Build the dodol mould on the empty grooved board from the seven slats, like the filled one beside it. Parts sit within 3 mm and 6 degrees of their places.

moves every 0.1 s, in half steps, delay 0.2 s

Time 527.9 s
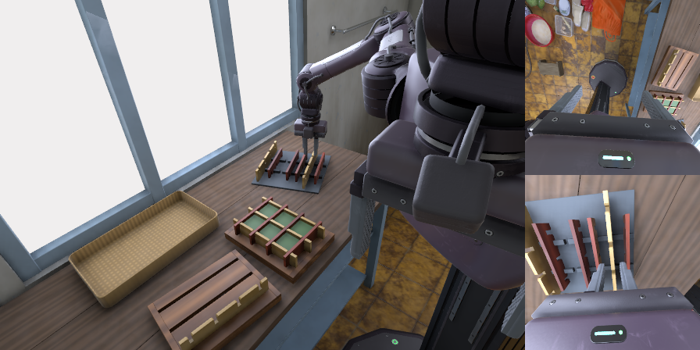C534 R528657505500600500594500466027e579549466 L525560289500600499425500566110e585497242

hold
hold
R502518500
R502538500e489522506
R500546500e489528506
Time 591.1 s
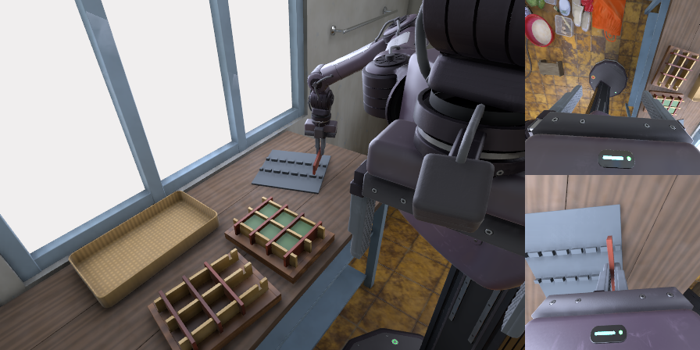C534 R537656506500600500594500467007e585549464 L525560289500600499425500566110e585497242

R415496405498474500500e465506516
R417498403498472500500e458512519
R417498401500472500500e446514521
R420498399500472500500e436512522
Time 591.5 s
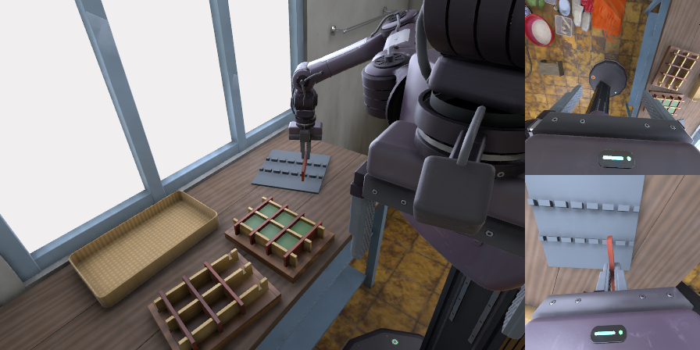C534 R520651487500600500598500482007e582548465 L525560289500600499425501566110e585497242

R422498398500472500500e426516520
R424498396500472502500e418516517
R426498396498472502500e411518511 Le500500500
R428500395498472500500e398518505
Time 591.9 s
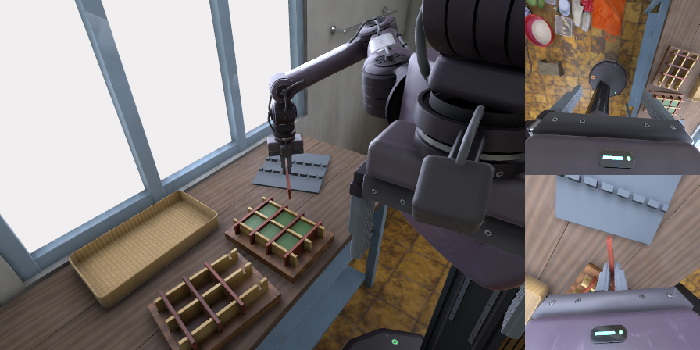C534 R501651465500600500600500504007e568551470 L525560289500600499425500566110e585497242

R433500393500472500500
R435496390500472502500
R440496386500472502500
R449498384500472500500
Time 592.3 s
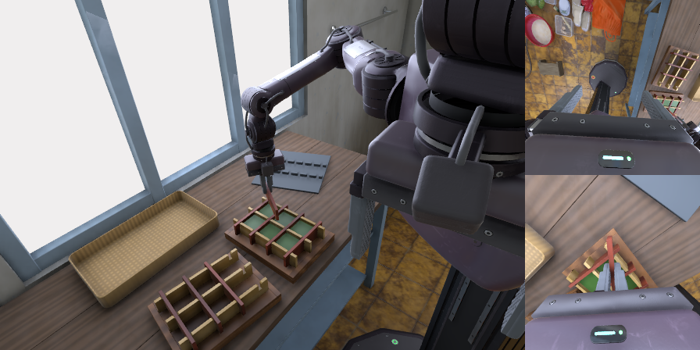C534 R483651438500600500596500528007e540556470 L525560289500600499425501566110e585497242

R455498381500472500500
R462498378500472500500e391512449
R468500379498474500500e395506438
R472502390498476502500e410510434
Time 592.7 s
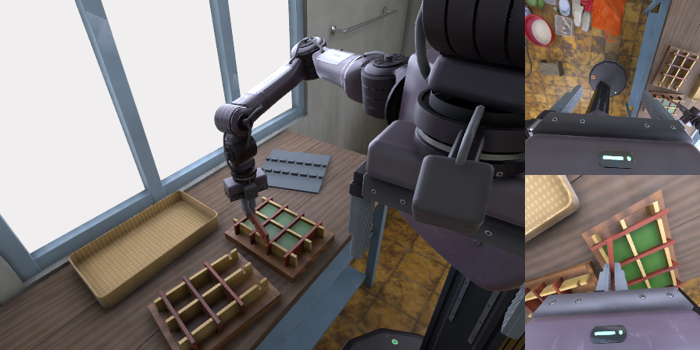C534 R472651415500600500589500546007e522559464 L525560289500600499425500566110e585497242

R477506405500478502500
R485510435500488500500
R492510462
R499506484
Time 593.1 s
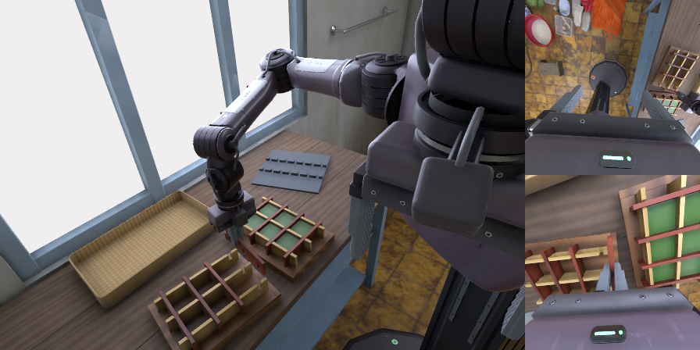C534 R465653389500600500578500563007e499562448 L525560289500600499425500566110e585497242

hold
hold
hold
R502508500
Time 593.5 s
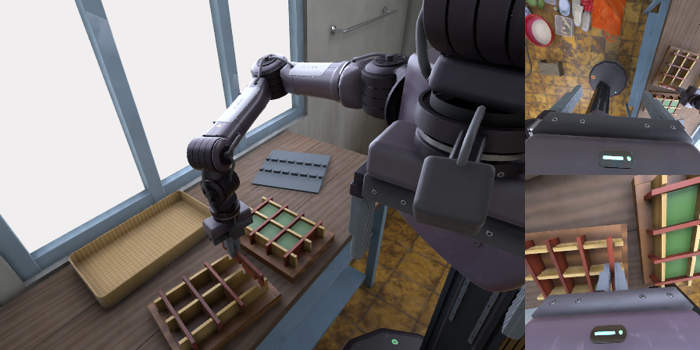C534 R464654386500600500578500563007e498562447 L525560289500600499425500566110e585497242

R504516501
R504518501
R502520502
R502524500
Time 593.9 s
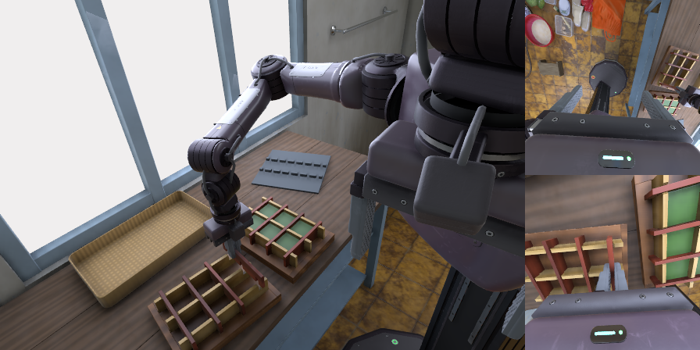C534 R465657386500600500578500563007e498563447 L525560289500600499425500566110e585497242

R502524498
R502526498
R502526500
R502522500
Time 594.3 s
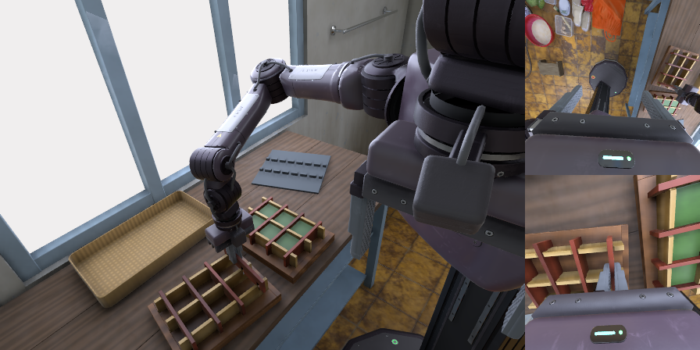C534 R465661386500600500578500563007e497565446 L525560289500600499425500566110e585497242

R502518498
R502510500
hold
hold
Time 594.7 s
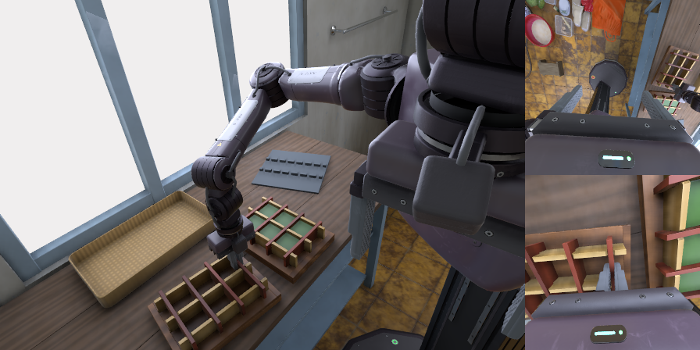C534 R465667386500600500578500563007e497567445 L525560289500600499425500566110e585497242

hold
R502502500500500500520
R502500500
hold
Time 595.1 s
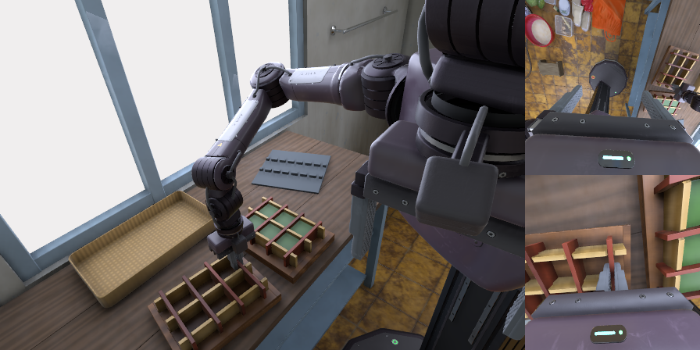C534 R464667386500600500578500563007e497567445 L525560289500600500425500566110e585497242

hold
hold
hold
hold
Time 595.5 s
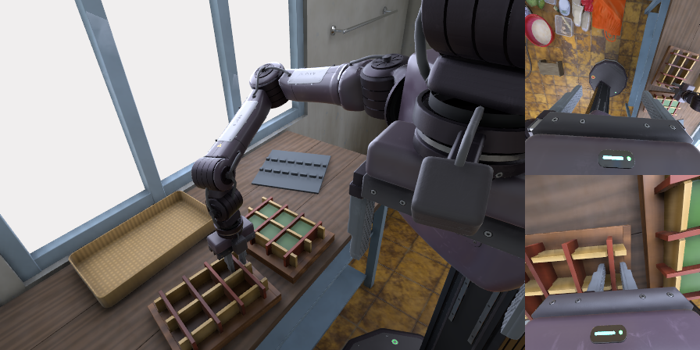C534 R464667386500600500578500563027e497567445 L525560289500600499425500566110e585497242

hold
R502480498
R502462498500500500540
R506442499500500500540
R515426496500500500540
R530420491502500500540e505466509
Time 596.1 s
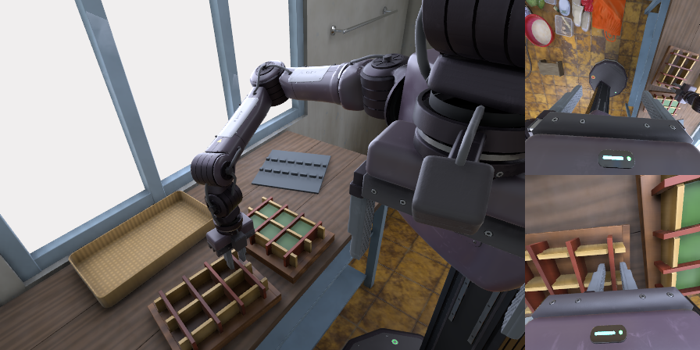C534 R464663386500600500578500563027e497566446 L525560289500600499425500566110e585497242

R548426482502500500540e499450506
R563438478500500500533e502448502 Le498502502
R571446477e502450500
R568454479e500456498
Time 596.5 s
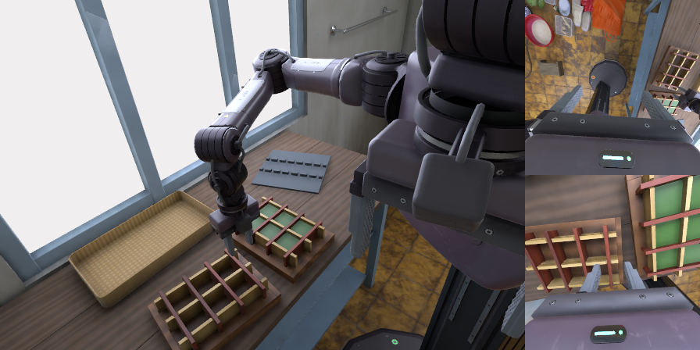C534 R471647384500600500578500563051e499558448 L525560289500600499425500566110e585497242

R560462482e497462491
R543474487e496472489
R526484490e495482491
R513492494
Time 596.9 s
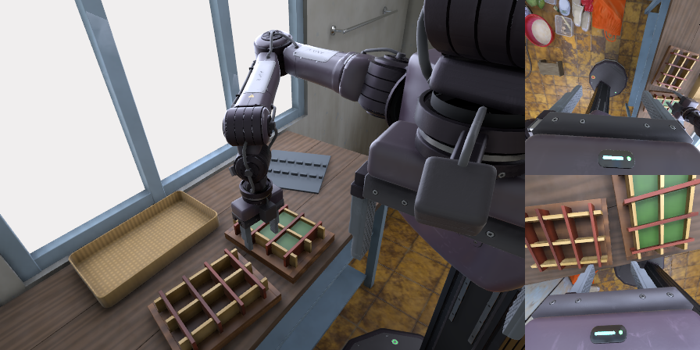C534 R485636380500600500578500563067e500548449 L525560289500600499425500566110e585497242

R506498499
hold
hold
hold
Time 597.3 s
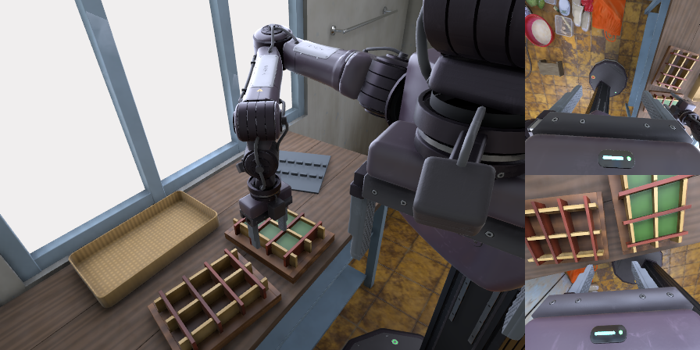C534 R488634378500600500578500563070e500546448 L525560289500600499425500566110e585497242

hold
hold
hold
hold
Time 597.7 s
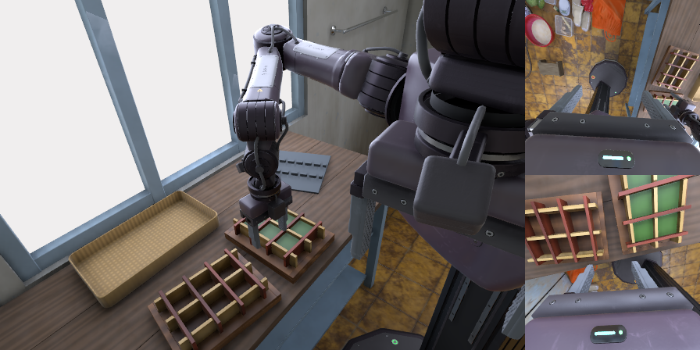C534 R488634379500600500578500563070e500546448 L525560289500600499425500566110e585497242

hold
hold
hold
hold
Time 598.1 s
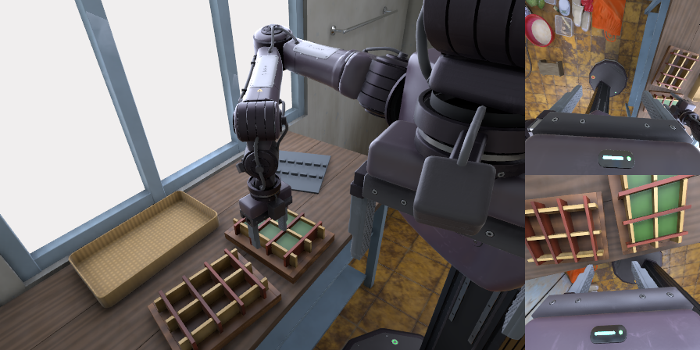C534 R488634379500600500578500563070e500546448 L525560289500600499425500566110e585497242

done
